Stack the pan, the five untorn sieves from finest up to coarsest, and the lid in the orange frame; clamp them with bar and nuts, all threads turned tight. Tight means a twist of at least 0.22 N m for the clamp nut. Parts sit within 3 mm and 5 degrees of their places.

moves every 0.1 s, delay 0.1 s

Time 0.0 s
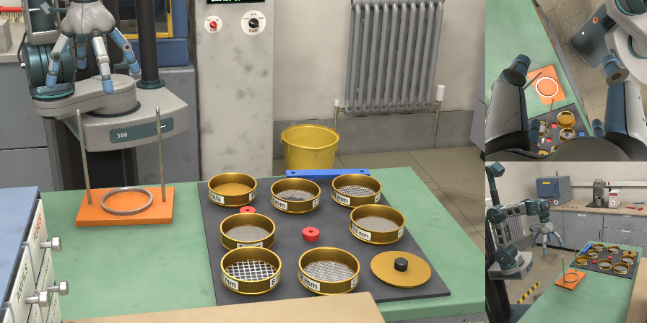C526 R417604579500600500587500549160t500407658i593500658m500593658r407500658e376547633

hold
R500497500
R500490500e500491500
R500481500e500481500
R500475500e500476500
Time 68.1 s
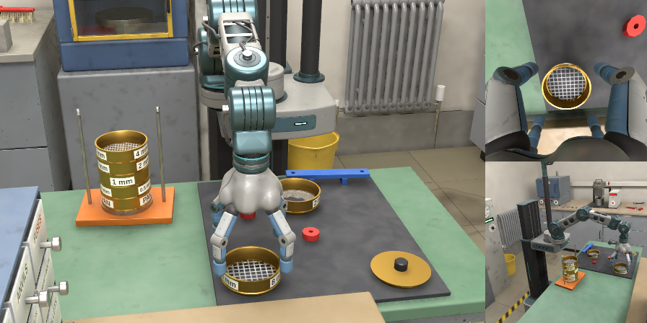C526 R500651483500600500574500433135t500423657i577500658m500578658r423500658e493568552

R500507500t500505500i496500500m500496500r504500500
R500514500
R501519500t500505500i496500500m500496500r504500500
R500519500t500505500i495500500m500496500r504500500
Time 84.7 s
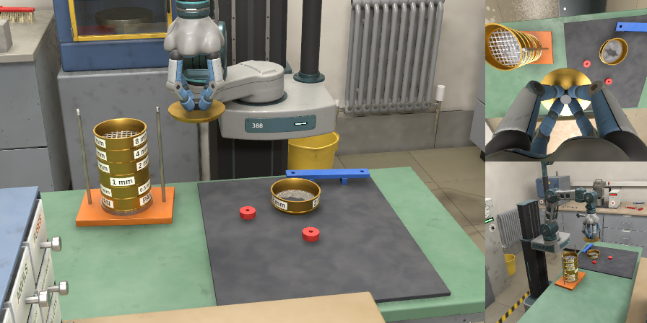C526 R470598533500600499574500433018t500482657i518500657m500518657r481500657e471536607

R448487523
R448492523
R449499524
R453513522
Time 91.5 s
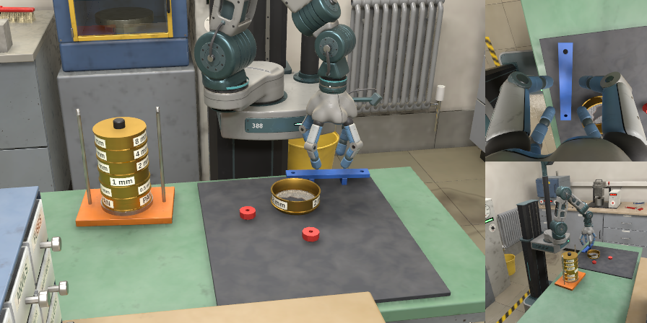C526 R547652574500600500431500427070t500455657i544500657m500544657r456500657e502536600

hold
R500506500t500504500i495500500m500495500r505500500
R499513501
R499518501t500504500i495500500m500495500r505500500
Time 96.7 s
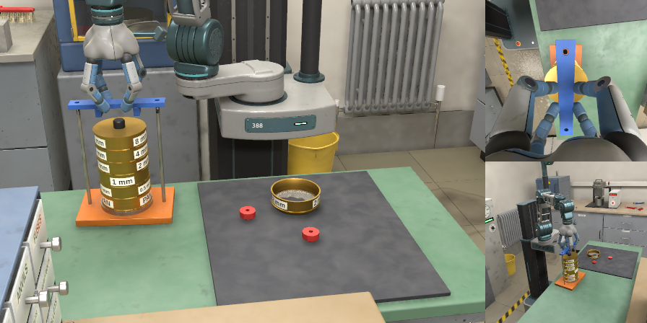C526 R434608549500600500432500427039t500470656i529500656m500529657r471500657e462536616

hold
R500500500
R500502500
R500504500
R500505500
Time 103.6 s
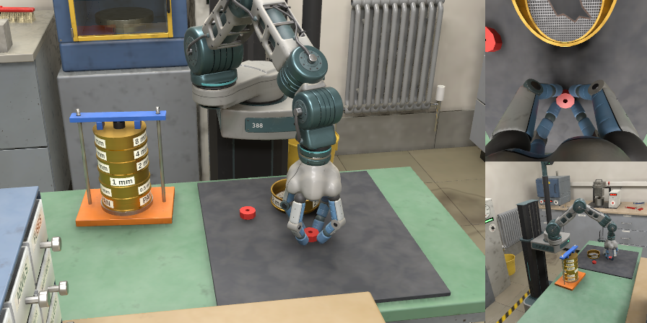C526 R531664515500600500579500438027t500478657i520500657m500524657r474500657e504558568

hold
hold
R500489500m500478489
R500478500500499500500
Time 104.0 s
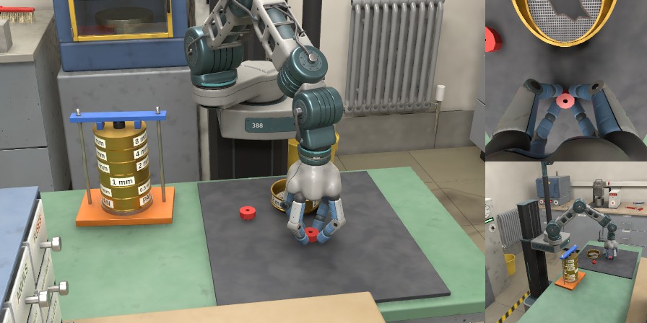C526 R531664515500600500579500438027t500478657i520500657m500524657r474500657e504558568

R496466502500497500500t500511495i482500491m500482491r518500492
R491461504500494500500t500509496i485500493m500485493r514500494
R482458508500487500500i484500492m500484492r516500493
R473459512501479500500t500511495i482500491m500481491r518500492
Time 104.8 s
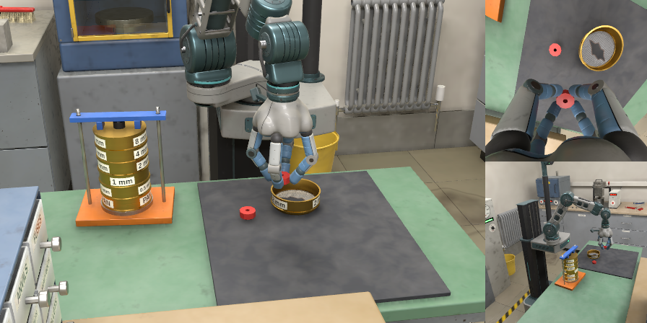C526 R511633524500600499598500481027t500478657i520500657m500524657r474500657e487542588

R459471519501474500500
R459470519501474500500
R458470519501474501500
R458470519500474501500
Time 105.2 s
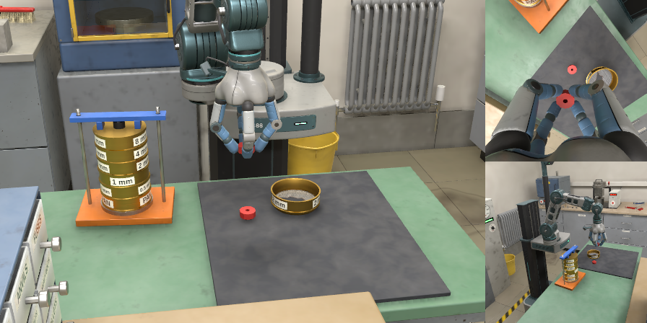C526 R496622531501600499599499514027t500478657i520500657m500524657r474500657e480539598

R458471519501474501500
R458470519501474500500
R458470518501473500500
R458471518500474501500
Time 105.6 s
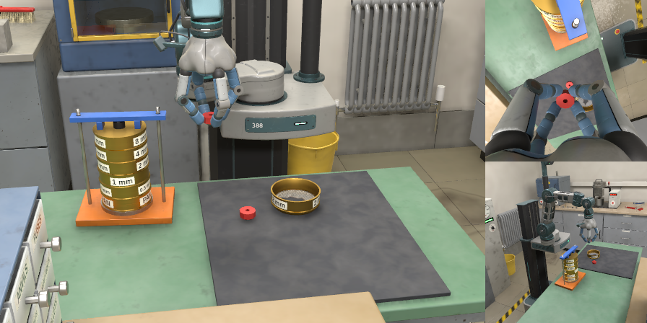C526 R479609539501600500587500550027t500478657i520500657m500524657r474500657e473536609

R458472519500474501500
R459474519500475500500
R462481517501479500500
R467490514501485501500
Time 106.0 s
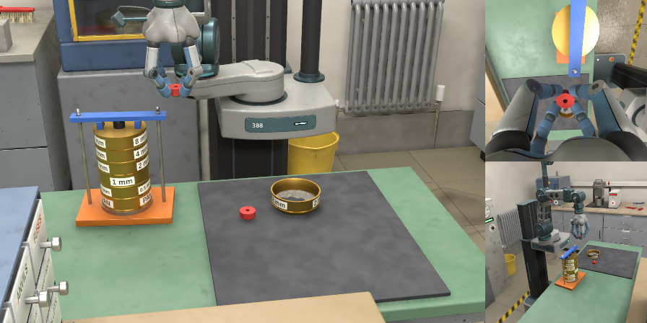C526 R462598547501600499563500578027t500478657i520500657m500524657r474500657e468535618

R478501509500492501500e493502507
R488510506
R494509503500500500500t500511495i482500491m500481491r518500492
R499504500t500509497i485500493m500485493r515500494
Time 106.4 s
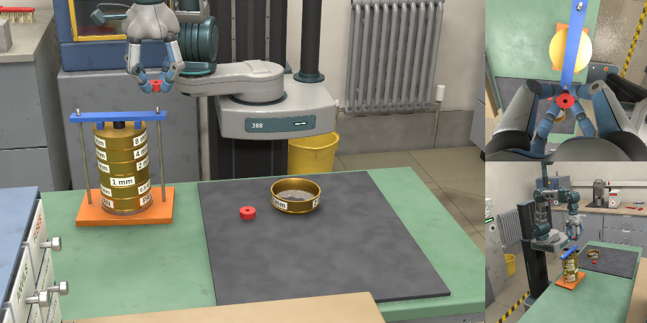C526 R453599551500600500555500584027t500478657i520500657m500524657r474500657e465535622

hold
Rt500509496
Rr515500493
R500504500
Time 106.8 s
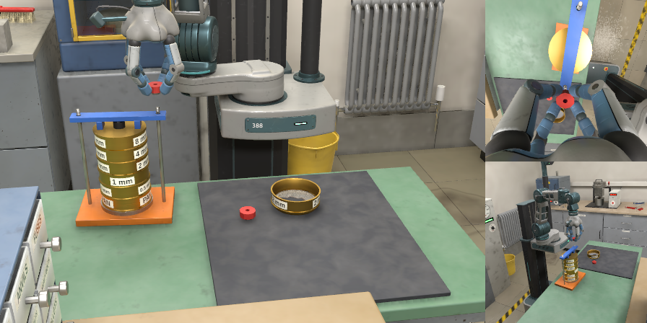C526 R453599551500600500555500584027t500478657i520500657m500524657r474500657e465535622

R500511500
R501515500
R501514500
R500510501
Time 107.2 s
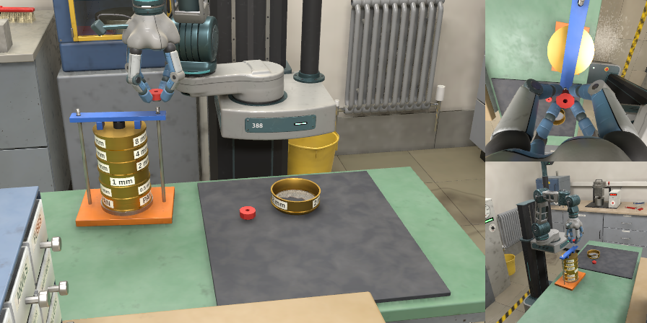C526 R453604551500600500555500584027t500478657i520500657m500524657r474500657e465535622

hold
hold
hold
R500501500
R500503500
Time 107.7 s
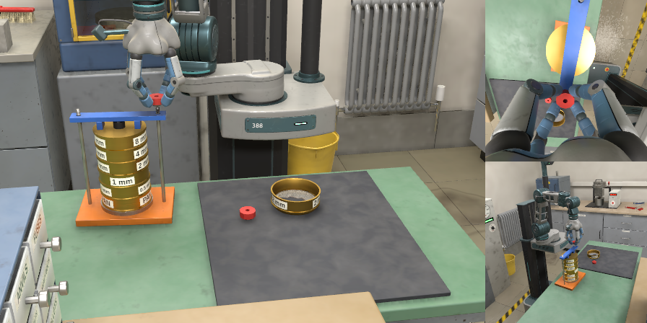C526 R453606551500600500555500584027t500478657i520500657m500524657r474500657e465535622

R500505500
R501505499
R500505500
R500506500
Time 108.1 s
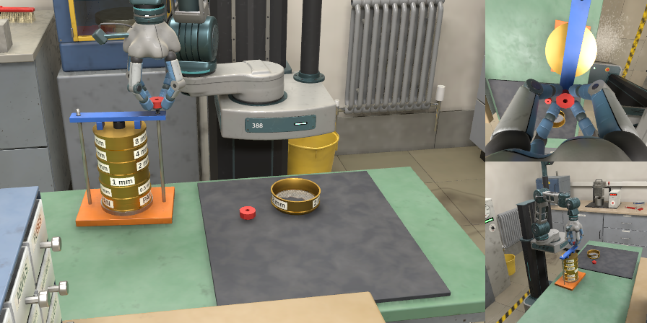C526 R454608551500600500555500584027t500478657i520500657m500524657r474500657e465536622

hold
R500502500
Ri484500492m499483492r516500493
Ri485500493m499485493r515500493
Rt500510495i483500491m499482491r517500492
R500501500500501500500t500513494i480500489m499479489r521500490
R500501500500508500500i479500489m499478489
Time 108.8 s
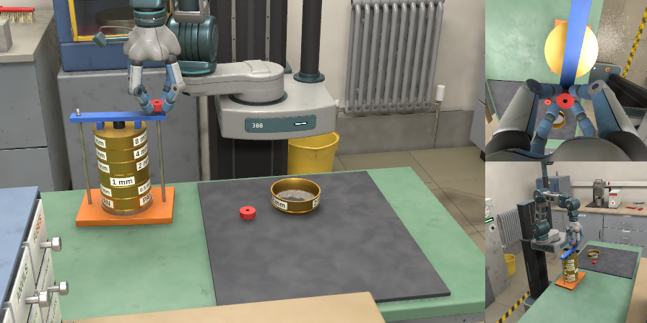C526 R453609551500600500555500584027t500478657i520500657m500524657r474500657e465536622

R500500501500518500500t500512495i481500491m499481491r519500491
R500500501500535500500t500513494i479500489m499478489r522500490
R501501501500551500500m499478489
R501501501500559500500m499478489
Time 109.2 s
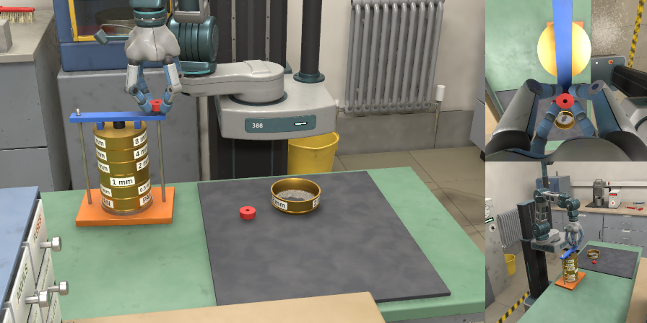C526 R454609551500600500581500559027t500478657i520500657m500524657r474500657e465535622

R501500501500560500500m499479489
R501500501500560500500
R501500501500561499500
R501500500500561499500e499501499
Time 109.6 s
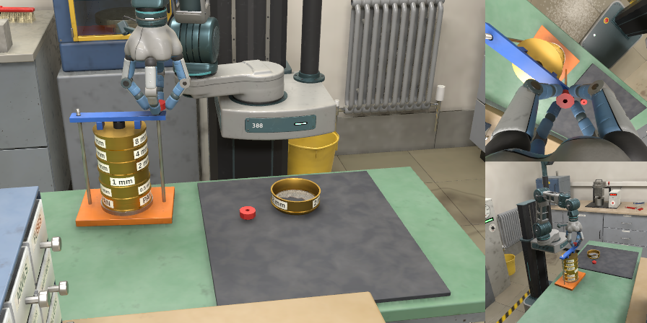C526 R454609551500600499599500488027t500478657i520500657m500524657r474500657e466535622

R501500500501561499500
R501500500501560500500
R501500500500560500500
R501500500500561500500
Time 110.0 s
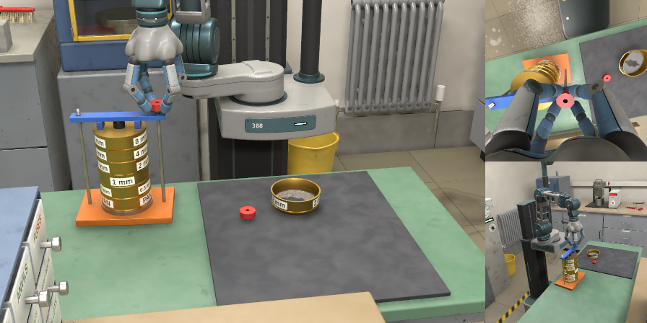C526 R455609551500600500554500416027t500478657i520500657m500524657r474500657e467535622

R500500500500561499500
R500500499500560499500m499478489r522500489
R500500499500560500500e501500498
R500500499500561500500
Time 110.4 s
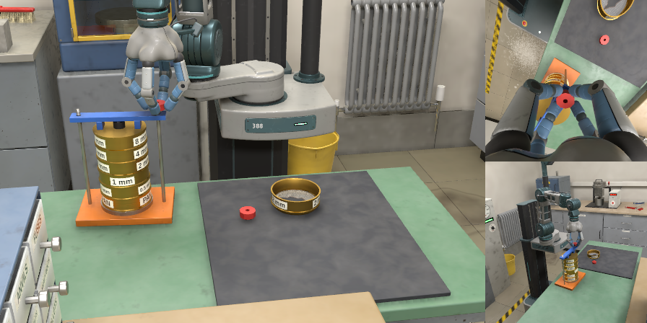C526 R455609550500600500471500404027t500478657i520500657m500524657r474500657e469534621

R499500500500561500500
R499500500500560499500
R499500500500560499500
R499500500500561500500
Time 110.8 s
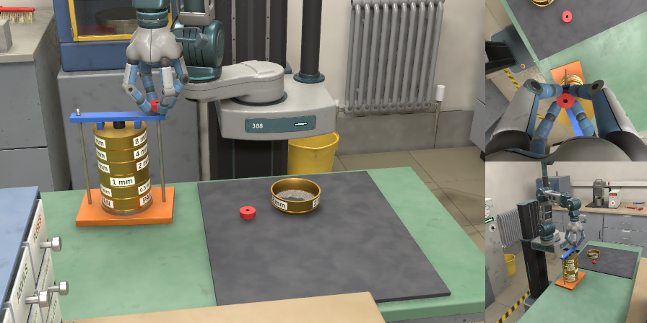C526 R455609550500600500408500461027t500478657i520500657m500524657r474500657e470534620

R499500500500561500500e504499498
R499500500500560500500
R499500501500560500500
R499500501500560500500
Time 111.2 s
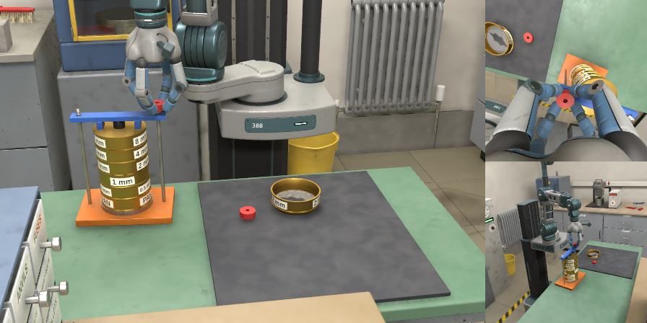C526 R454609550500600500411500545027t500478657i520500657m500524657r474500657e472534619

R499500501500560500500e506500499
R500500501500560500500
R500500501500557500500
R500500501500537500500
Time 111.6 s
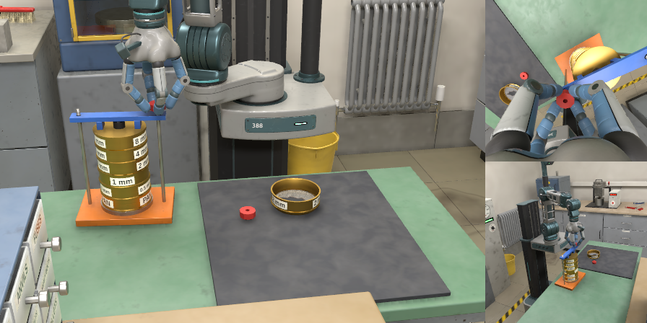C526 R454609550500600500476500597027t500478657i520500657m500524657r474500657e475534618

hold
hold
Rt500511495i482500491m499482491r518500491
R500500500500500500500t500508496i486500493m499485493r515500493
Rm499485493
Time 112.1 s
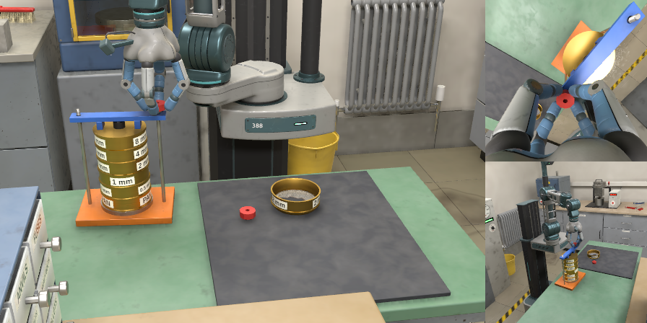C526 R454609550500600500509500600027t500478657i520500657m500524657r474500657e477534618

Rm499485493
R501500500500499500500t500505499i492500497m499492497r508500497
R503500501500497500500t500501500i499500500m500500499r501500500
R503500501500493500500t500498500i502500500m500502500r498500500
R502500501500486500500t500496500i504500500m500504500r496500500
R502500501500473500500t500497499i503500499r496500500
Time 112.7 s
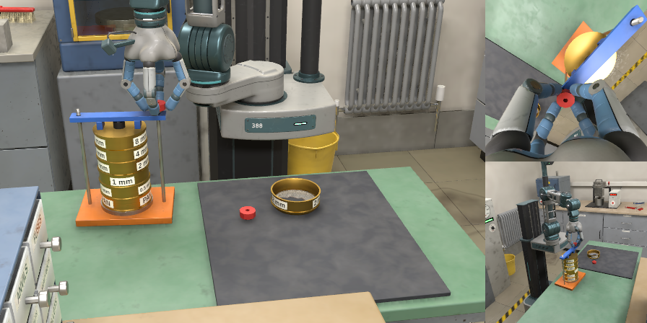C526 R454609551500600500499500600033t500475657i524500658m500527657r472500657e476534619

R501500500500456500500m500501500r499500500e491500503
R500500500500445500500r502500500
R500500500500441500500
R500500500500440500500
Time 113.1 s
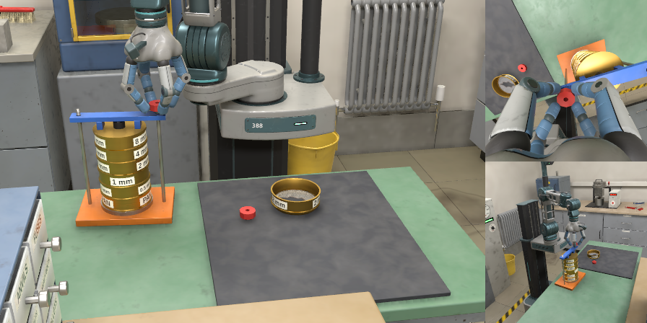C526 R454609551500600500433500574036t500473657i526500657m500528657r472500657e473534619

R500500500500440500500
R499500500500440500500i499500500
R500500500500440500500
R500500500500440500500e492501503
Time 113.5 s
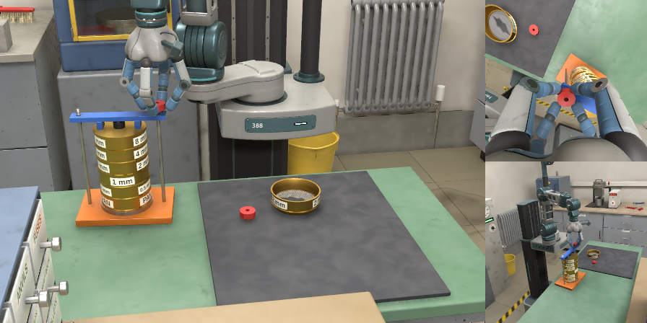C526 R454609551500600500400500497036t500473656i526500657m500528657r472500657e471534620

R500500500500440500500
R500499501500440500500t500499501i502500500
R500500500500440500500i503500500
R500500500500440500500t500499500i503500499
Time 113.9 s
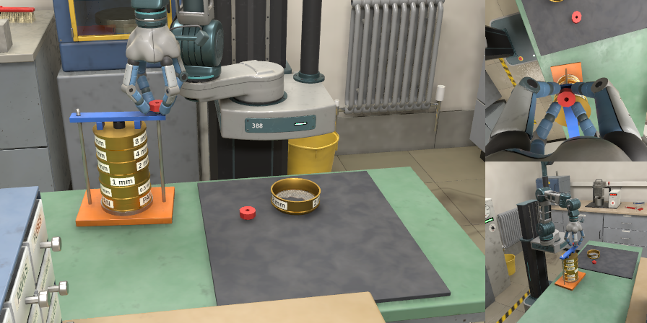C526 R454609551500600500429500429036t500472657i527500658m500528657r472500657e469534621

R500500500500440500500t500499500i502500500m500501500r499500500
R501500500500440500500
R500500500500440500500
R500500500500440500500
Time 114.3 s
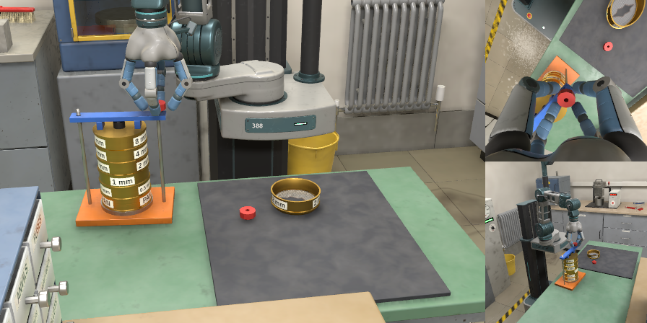C526 R454609551500600500519500402038t500471657i529500657m500529657r472500657e468535621

R500500500500440500500
R500500500500440501500
R500499500500440501500t500499500
R501499500500440500500
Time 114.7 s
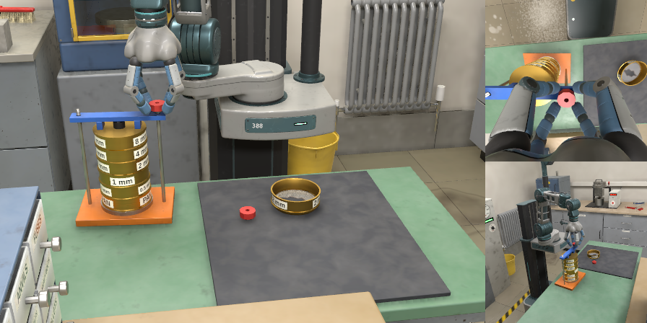C526 R454609551500600500581500441038t500471657i530500658m500529657r471500657e467535621

R500500500500440500500e495502501
R500500500500440500500
R500500500500440500500
R500500499499440500500
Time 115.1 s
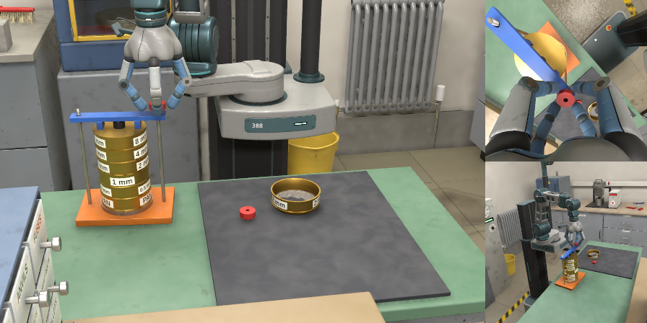C526 R454609551500600500594500534039t500471657i530500658m500529657r471500657e465535621

R500500500499440500500
R500500501500453500500
R500500500500476501500
hold
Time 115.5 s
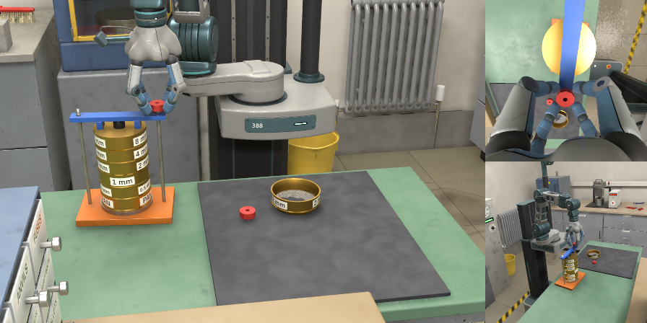C526 R454609551500600500555500584039t500471657i530500658m500529657r471500657e465536621

hold
hold
R501500500500502500500t500504500i495500500m500496500r504500500
R501500500500504500500
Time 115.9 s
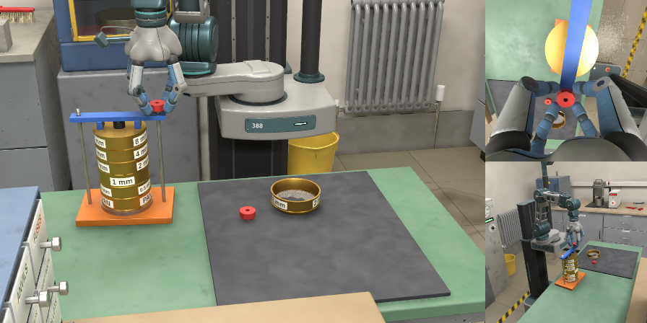C526 R454609551500600500555500583038t500471657i529500658m500528657r472500657e465535622

R501500500500509500500t500504500i495500500
R500500500500514500500t500505500i495500500m500496500r504500500
R500500500500522500500t500499500i499500500
R500500501500531500500t500501500i498500499m500501500r499500500
